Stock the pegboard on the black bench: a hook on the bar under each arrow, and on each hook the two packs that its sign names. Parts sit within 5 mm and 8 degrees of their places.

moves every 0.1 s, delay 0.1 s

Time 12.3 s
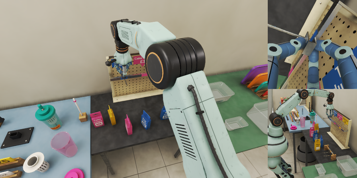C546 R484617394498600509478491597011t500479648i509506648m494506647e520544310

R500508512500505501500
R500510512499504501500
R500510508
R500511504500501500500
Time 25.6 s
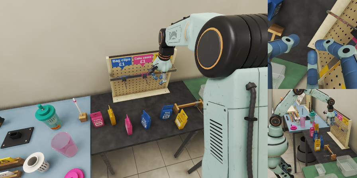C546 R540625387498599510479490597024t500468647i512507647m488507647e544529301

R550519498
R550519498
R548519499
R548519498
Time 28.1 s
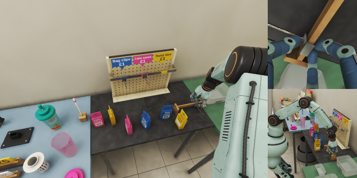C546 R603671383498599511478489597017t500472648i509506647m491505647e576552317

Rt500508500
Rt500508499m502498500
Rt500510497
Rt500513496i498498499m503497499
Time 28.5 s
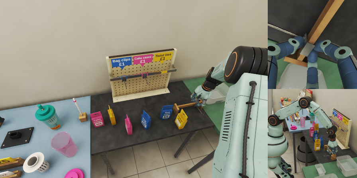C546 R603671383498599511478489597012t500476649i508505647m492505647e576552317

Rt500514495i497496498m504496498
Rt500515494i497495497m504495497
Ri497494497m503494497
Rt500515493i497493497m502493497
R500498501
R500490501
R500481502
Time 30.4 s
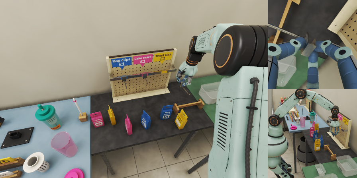C546 R568630393498600510478490597010t500479648i507506647m493506647e554535307

R459475518
R464479523499500501500
R473486526
R483491527
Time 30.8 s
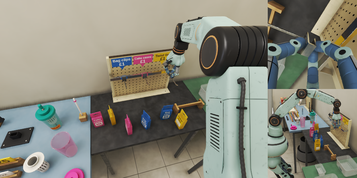C546 R551620401498600508478491597010t500479648i507506647m493506647e549540313

R491496522500500500500
R495498516
R498500509
hold
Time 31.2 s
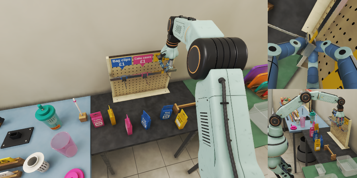C546 R547618410498600508478492597010t500479648i507506647m493506647e548547318

hold
hold
R500503504502500500500
R499506508504499500500
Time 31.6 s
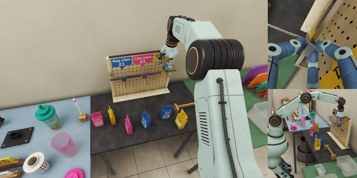C546 R547619410498600509478491597010t500479648i507506647m493506647e548547319

R498508508
R499509505501500500500
R500510502
R500511500
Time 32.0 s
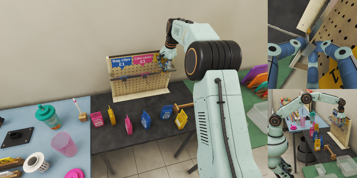C546 R547622413498599512477488597010t500479648i507506647m493506647e547549320

R500511500
R500510500
R500506500
R500502500
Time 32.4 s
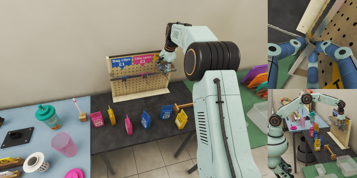C546 R547627413498599512477488597010t500479648i507506647m493506647e547550320

hold
hold
Rt500496498i504502500m497502500
hold
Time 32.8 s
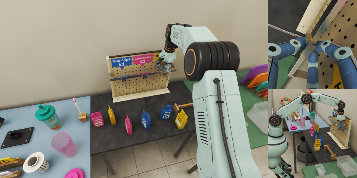C546 R547627413498599512477488597011t500479648i507506647m492506647e547550320

Rt500496499m496502500
Rt500494499i504502500
Rt500491501i501500500m499500500
Rt500493501m500499500
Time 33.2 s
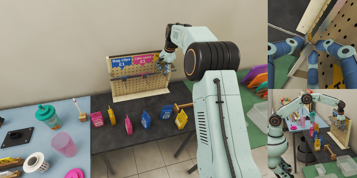C546 R547627413498599512477488597021t500472646i512508647m489508647e547550320

Rt500497501i500499500
Rm500499500
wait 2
R500490501501499500500t500499500i517509500m482510500
R500480501503498501500t500487500i528515500m472516500
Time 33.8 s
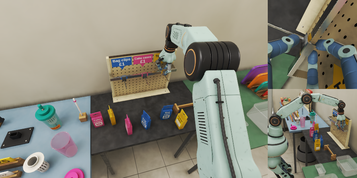C546 R547626413498599512477488597024t500468647i512508647m489507647e547549320

R505478496505497502500t500484499i528516499m471516499
R511482490506496503500
R520488483507495503500i509505499
R529495477508494503500t500498500
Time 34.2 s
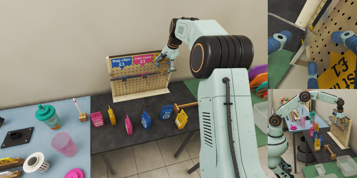C546 R550618411494598520472479594078t500452646i540524646m459523647e550539311

R536497471510494504500
R539497469511493505500
R539497469510493504500
R537498471509493504500
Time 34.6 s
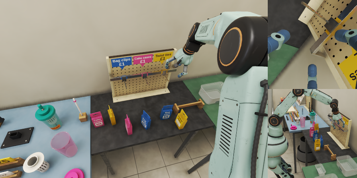C546 R565616398485593534465463586082t500451646i542524646m457524646e557526297

R530498476508494503500
R525499480507495503500
R518499485505496502500
R512499490503497501500
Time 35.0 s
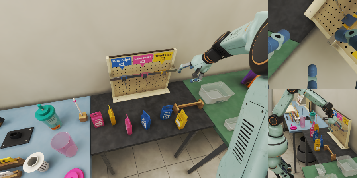C546 R577616389478587543461452578082t500451646i542524646m457524646e561522290

R506500495
hold
hold
hold
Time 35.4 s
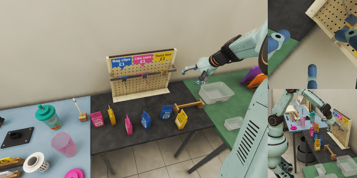C546 R579615387477587544460450576082t500451646i542524646m457524646e562522289

B499501500
B491504500
B477509500
B464515500
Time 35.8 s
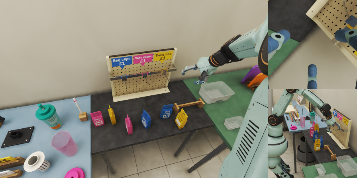C547 R579616386477587544459450577082t500451646i542524646m457525646e562522287

B459518499
B462516499
B472511500
B487505500
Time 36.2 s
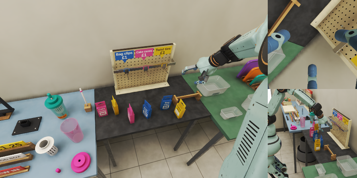C546 R580615387477586545459450576082t500451646i542524646m457524646e562522290

hold
hold
hold
hold
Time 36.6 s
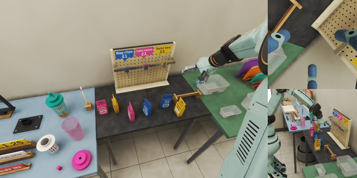C547 R579616387477587544460450577082t500451646i542524646m457524646e562522288

hold
hold
hold
hold
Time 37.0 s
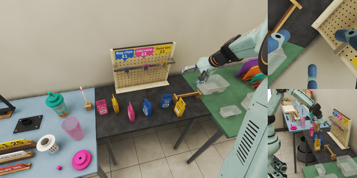C546 R579615387477587544459450577082t500451646i542524646m457524646e562522289

hold
R500499500
hold
Re499504498
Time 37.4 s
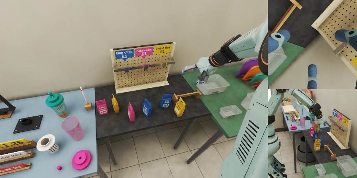C546 R579615387477587544459450577082t500451646i542524646m457524646e562522289

Re498507497
Re498510496
Re498510495
Re498512495
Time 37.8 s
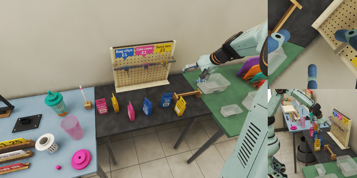C546 R579611387477587544459450577082t500451646i542524646m457524646e561522287

R500498501e498513494
Re498515494
Re498516494
Re498517494
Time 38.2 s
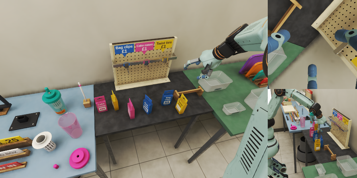C546 R579604386477587544459450577082t500451646i542524646m457524646e560521284

Re498517494
Re498518495
Re498518495
Re498518496
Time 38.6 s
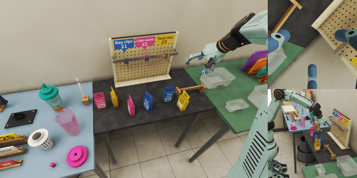C546 R580595386477587544459450577082t500451646i542524646m457524646e559520282

Re498517496
Re498518497
Re498518497
Re498519498
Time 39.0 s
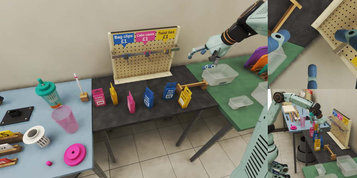C546 R580587385477587544460450577082t500451646i542524646m457524646e558519280

Re498518498
Re498519499
Re498520499
Re498520500
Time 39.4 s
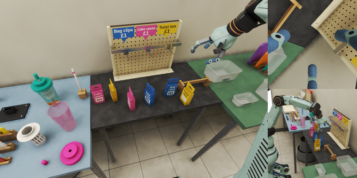C546 R580578384477587544459450577082t500451646i542524646m457524646e558519278

Re498520500
Re498520501
Re498521502
R500501500e498521502
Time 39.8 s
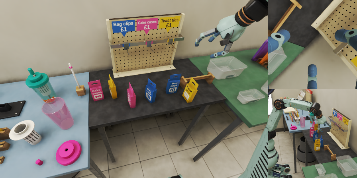C546 R581568381477587544459450577082t500451646i542524646m457524646e558518276

Re499518502
Re499514502
Re499510502
Re500509502
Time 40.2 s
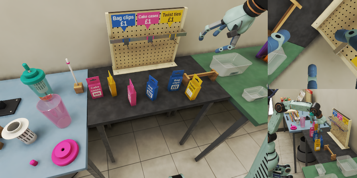C546 R581562379477587544459450577082t500451646i542524646m457524646e558518274

hold
R500501501
Re500503501
hold
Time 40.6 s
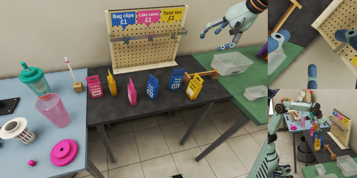C546 R581560379477587544459450577082t500451646i542524646m457525646e558518274

hold
hold
hold
R501505498500496500500
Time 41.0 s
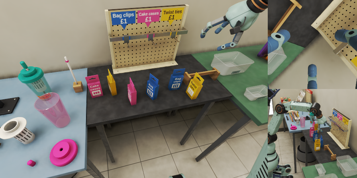C546 R581560378477587544459450577082t500451646i542524646m457524646e558518274

R502510496500491500500
R503514495500486500500
R504517494500483500500
R504519493500481500500
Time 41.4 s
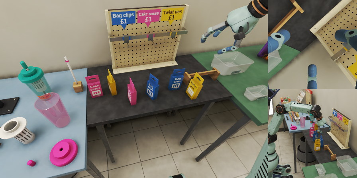C546 R582565376469587539446450567082t500451646i542524646m457525646e560519276

R504518493500481500500
R504519493500480500500
R504519493500480500500
R504519493499480500500
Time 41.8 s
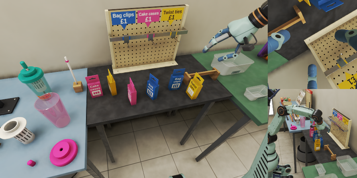C546 R584573373459586529428450548082t500451646i542524646m457525646e565522281

R504519493499481500500
R504519493500481500500
R504518493500481500500
R504519493500480500500
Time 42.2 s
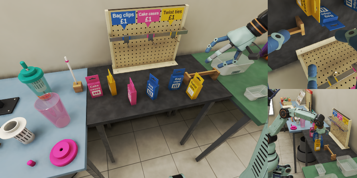C546 R585581369452587515417450526082t500451646i542524646m457525646e569527286

R503519493500481500500
R502518494500481500500
R500519494499481500500
R499518496499482500500
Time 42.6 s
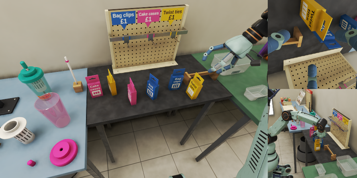C546 R586589366450586501414450501082t500451646i542524646m457525646e572532291

R497517497500482500500
R497515498500484500500
R497512499500488500500
R497509499500491500500
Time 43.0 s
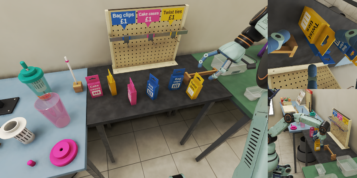C546 R585596365451586489416450481082t500451646i542524646m457525646e573536296

R498506499500494500500
R499503500500497500500
hold
hold
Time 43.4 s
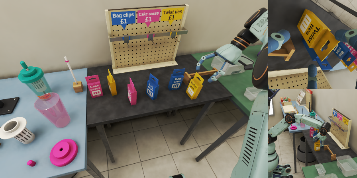C546 R584597364452586486417450476082t500451646i542524646m457525646e573537297

R497508498
R494516497500501500500
R492521496
R491522496500501500500
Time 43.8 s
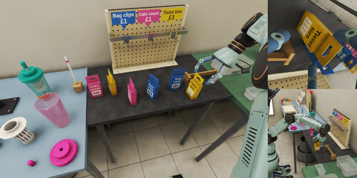C546 R582603363451586487417450476082t500451646i542524646m457525646e572536296

R492520497
R494516498
R496513499
R496510499
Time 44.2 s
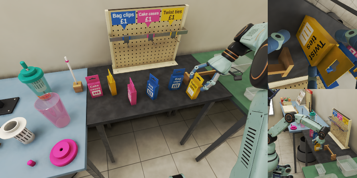C546 R579611362451586487417449477082t500451646i542524646m457525646e570536296

hold
R499501500
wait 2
Ri492496500m508496500
hold
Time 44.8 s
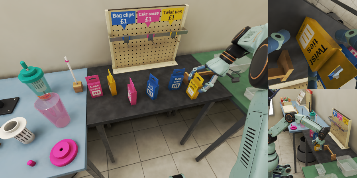C546 R579612362451586487417450477080t500451646i541524646m458524646e570535296

Ri492496500m508496500
Ri493496500m507496500
Ri493496500m507496500
Ri493496500m507496500
Ri492496499m508496499
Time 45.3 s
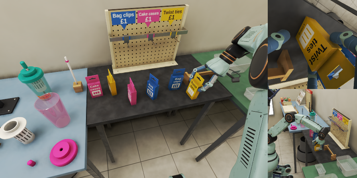C546 R579612362451586487417449477070t500451646i535519647m465519647e570535296

Ri491496499m509496499
Ri490496498m511496498
Ri488497498m512497498
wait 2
R500494500500501499500
R500485500500504499500
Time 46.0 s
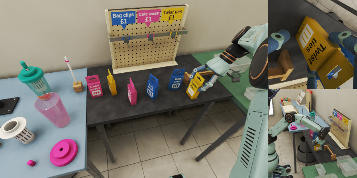C546 R579611362452586487417450477068t500451646i534518647m465518647e570535296

R500478499500509500500
R501475499500513501500
R501473499500516500500
R500471499500518500500
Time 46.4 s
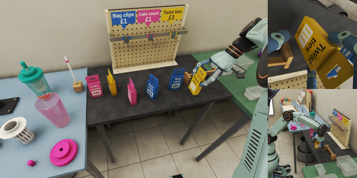C546 R579600362450587496414450493068t500451646i534518647m465518647e568530290

R499474499500518500500
R499475500500518500500
R498476501500516501500
R497476502500513501500
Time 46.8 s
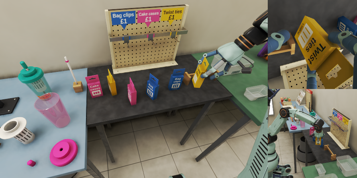C546 R578589363450586509415450516068t500451646i534518647m465518647e565524283

R494478505500513500500
R489480509500514500500
R486482513500516500500
R485484516500518500500
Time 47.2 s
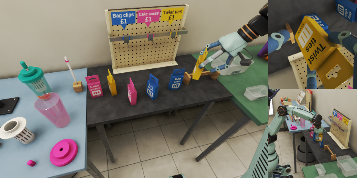C546 R574580367454586520420450534068t500451646i534518647m465518647e561521279

R484486518500518500500
R485489519500518500500
R486493519500519500500
R486494520501519500500
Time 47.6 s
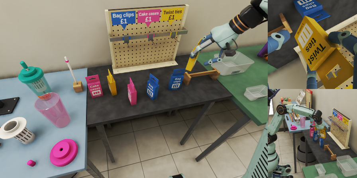C546 R568575375461587531433450555068t500451646i534518647m465518647e557519276

R486496521501518500500
R487498520501517500500
R488499519500516500500
R489501517500514500500
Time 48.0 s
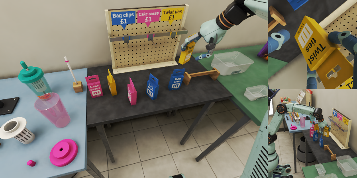C546 R563574384471587540449450570068t500451646i534518647m465518647e554519276

R492507516501512500500
R493513514501512500500
R495516511500513501500
R496517509500515500500
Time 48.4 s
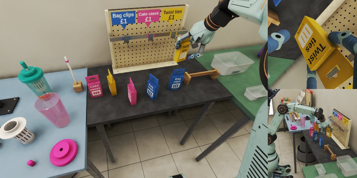C546 R560579390478586545464450578068t500451646i534518647m465518647e553520278

R497517507500514500500
R497516506500512500500
R499513504500509500500
R499508503501506500500
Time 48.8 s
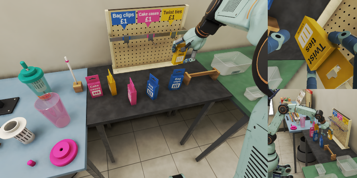C546 R559586393487587548479450584068t500451646i534518647m465518647e551520278

R499504501
hold
hold
hold
R499500507
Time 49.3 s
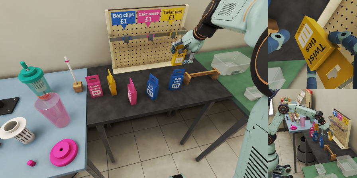C546 R559587394488586549481449584068t500451646i534518647m465518647e551520278

R497501514
R496502515
R497502513
R498502511
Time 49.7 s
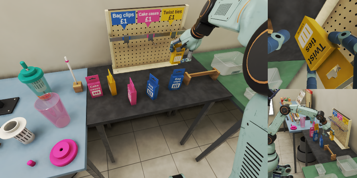C546 R558587399488586549480450584068t500451646i534518647m465518647e551523284

R498504510
R497503512
R496503514
R496502517
